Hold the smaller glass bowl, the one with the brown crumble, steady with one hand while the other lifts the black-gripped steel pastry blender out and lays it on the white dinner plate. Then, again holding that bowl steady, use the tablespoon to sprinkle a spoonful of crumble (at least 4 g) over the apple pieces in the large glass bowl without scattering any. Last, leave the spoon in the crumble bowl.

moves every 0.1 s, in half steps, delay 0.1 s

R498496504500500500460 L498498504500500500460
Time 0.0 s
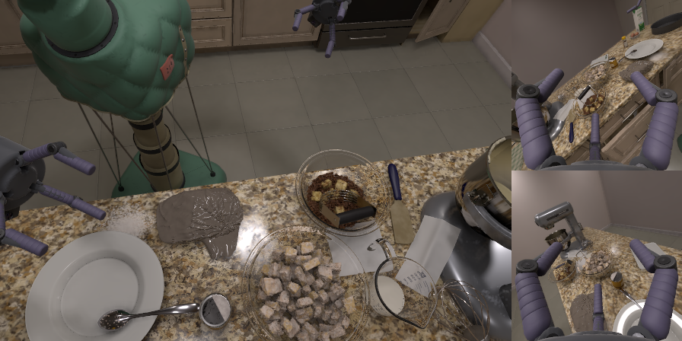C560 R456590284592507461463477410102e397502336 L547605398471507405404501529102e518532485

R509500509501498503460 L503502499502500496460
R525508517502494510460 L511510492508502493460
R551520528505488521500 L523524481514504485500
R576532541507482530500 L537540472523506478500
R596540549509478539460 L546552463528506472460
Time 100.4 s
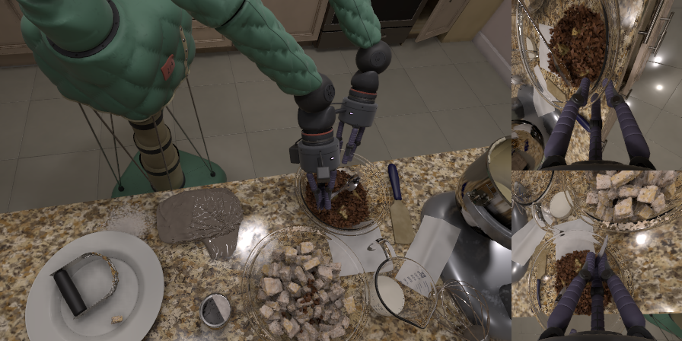C560 R552653318521577439410491458006e472550359 L573662357491582443424531557025e523563439

hold
hold
hold
hold
hold
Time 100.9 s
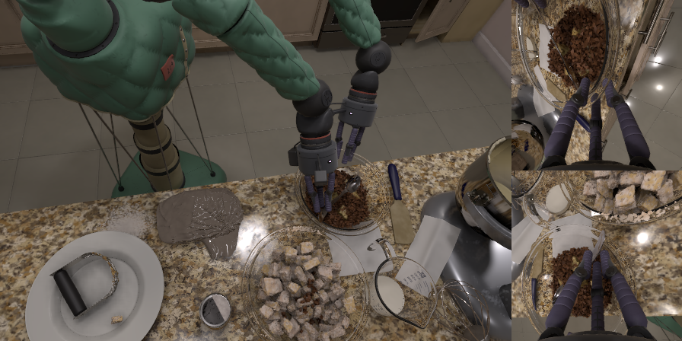C560 R552656319522577440410492457016e472552359 L573662357491582443424531557025e523563439

hold
hold
hold
hold
hold
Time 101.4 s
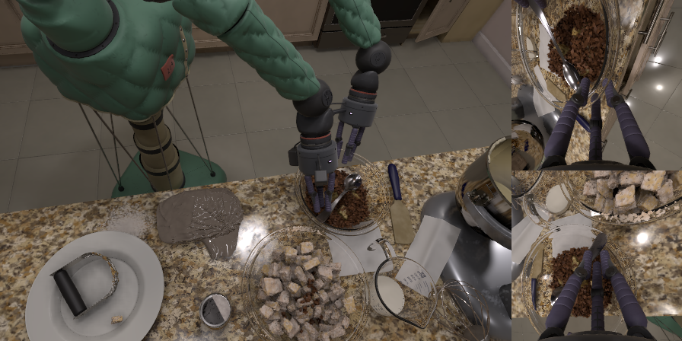C560 R552656319522577440410492457016e472552359 L573662357491582443424531557025e523563439

hold
hold
hold
hold
hold
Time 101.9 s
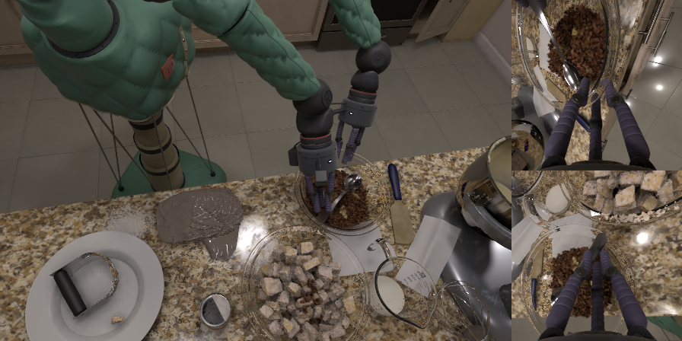C560 R552656319522577440410492457016e472552359 L573662357491582443424531557025e523563439

hold
hold
hold
hold
hold
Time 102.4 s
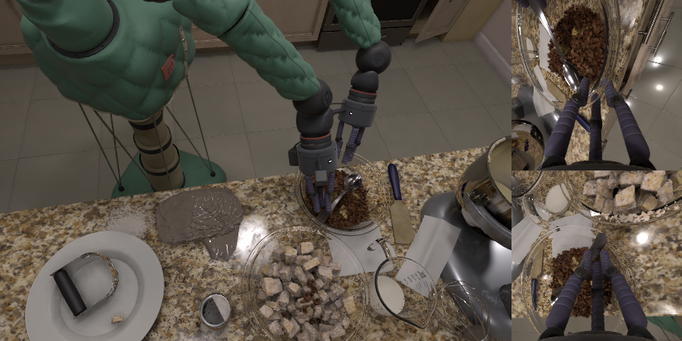C560 R552656319522577440410492457016e472552359 L573662357491582443424531557025e523563439

hold
hold
hold
hold
hold
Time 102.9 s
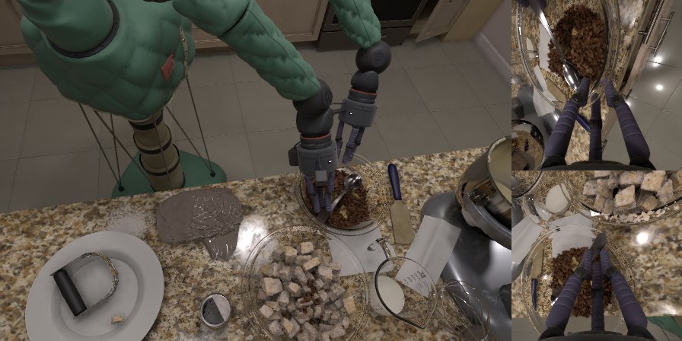C560 R552656319522577440410492457016e472552359 L573662357491582443424531557025e523563439

R496488507505502503500 L499496502501502498532
R495480513510504507500
R493468521514506512500
R493460523516508513500
R486450522514508512500
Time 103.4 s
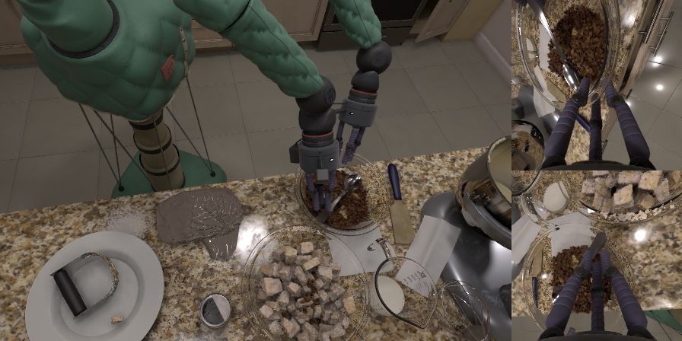C560 R552654320519579442410491458016e473550359 L573662357490582443424531558025e523563439

R482436518512506508540 L498494504
R472410515508504506540 L500482513
R465384511504502505540 L502466523
R459364510502502501540 L503448533
R457360509500500500540 L502434539
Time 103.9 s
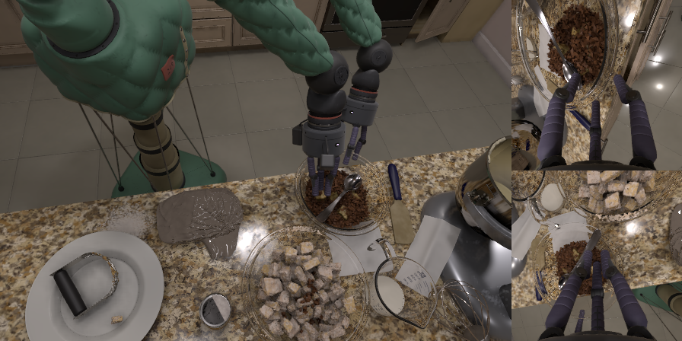C560 R548642323512584448409489461018e470538359 L573661358491582443425531558058e523562440

R461376509500500500530 L502418544
R470402507 L505402547
R480438503 L507388548
L507382548
L505396543
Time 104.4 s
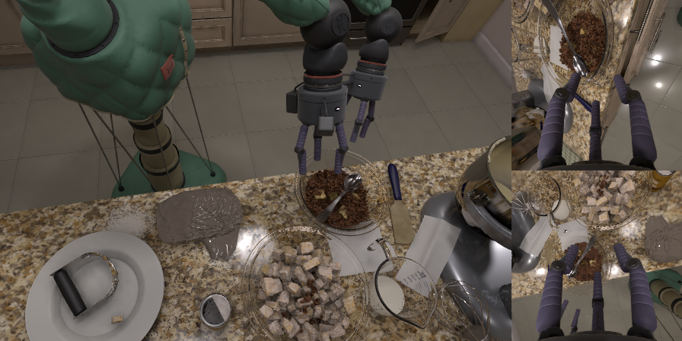C560 R542620325512585448409489461061e459523360 L574646366491582443425532558058e522548447

L502416535
L500448522
hold
hold
hold
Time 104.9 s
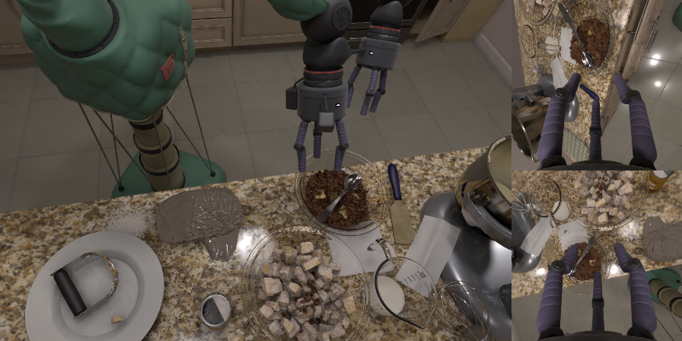C560 R541619325512585448409489461061e459523360 L575631372491582443425532558058e520537453

hold
hold
R496496503
hold
hold
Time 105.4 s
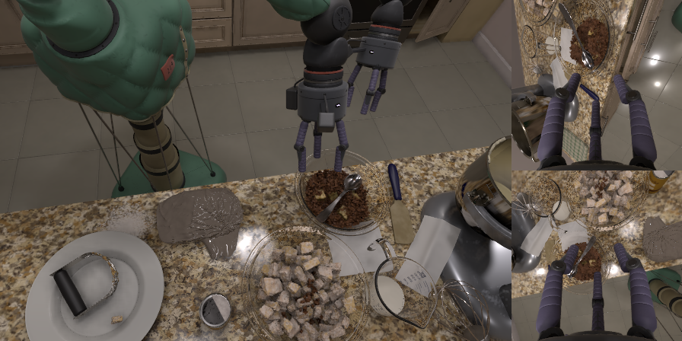C560 R541619325512585448409489461061e459523360 L575631372491582443425531558058e520537453

hold
hold
hold
hold
hold
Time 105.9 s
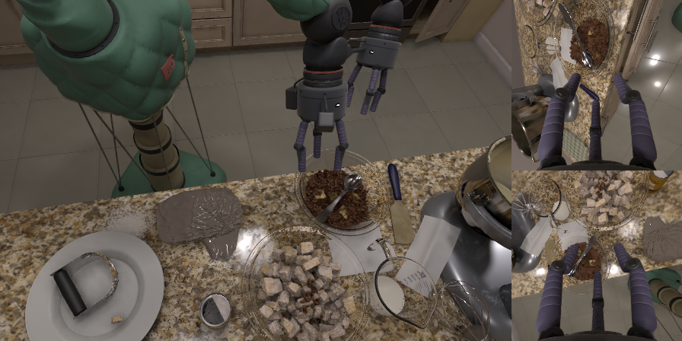C560 R541619325512585448409489461061e458522360 L575631372491582443425531558058e520537453

hold
hold
hold
hold
hold
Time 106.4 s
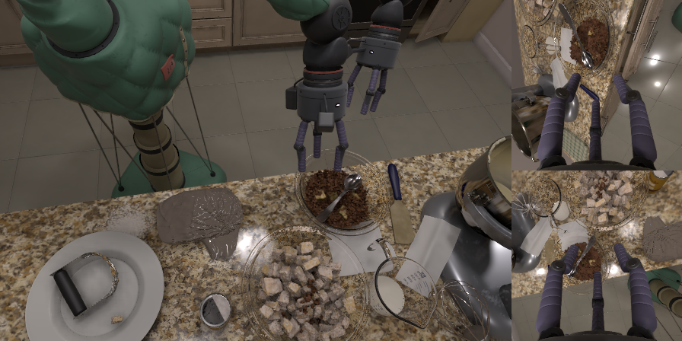C560 R541619325512585448409489461061e458522360 L575631372491582443425531558058e520537453

hold
hold
hold
hold
hold
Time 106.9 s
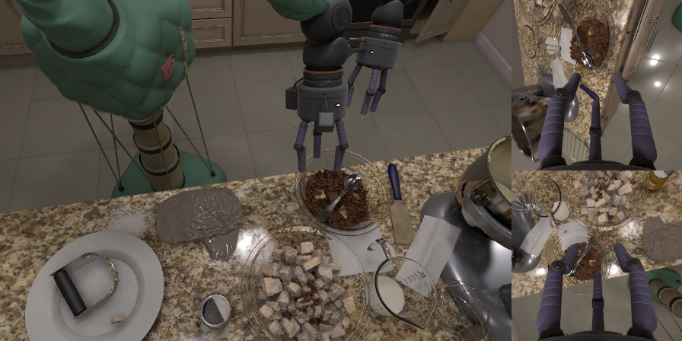C560 R541619325512585448409489461061e458522360 L575631372491582443425531558058e520537453

hold
hold
hold
hold
hold
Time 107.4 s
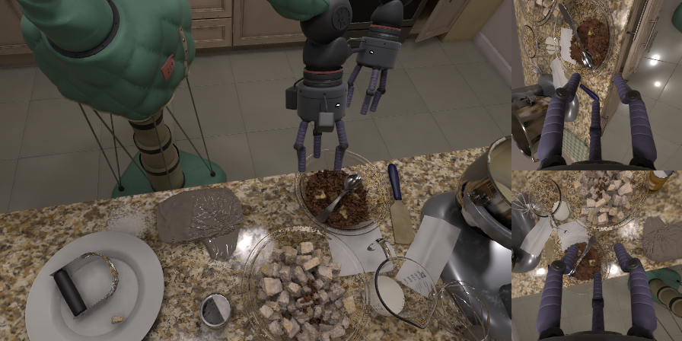C560 R541619325512585448409489461061e458522360 L575631372491582443425531558058e520537453

hold
hold
hold
hold
hold
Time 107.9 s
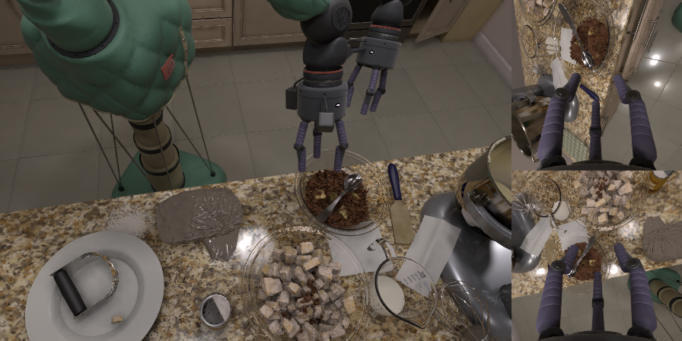C560 R541619325512585448409489461061e458522360 L575631372491582443425531558058e520537453

hold
hold
hold
hold
hold
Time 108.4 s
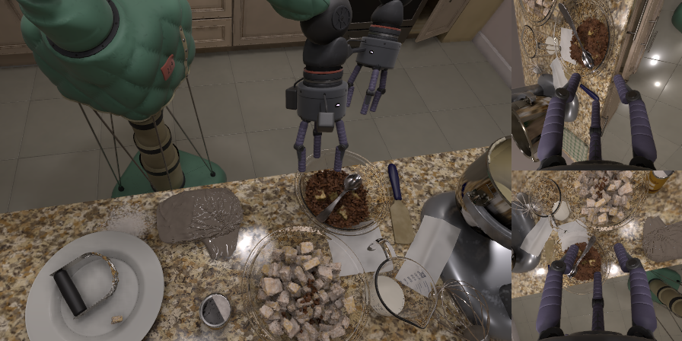C560 R541619325512585448409489461061e458522360 L575631372491582443425531558058e520537453

hold
hold
hold
hold
hold
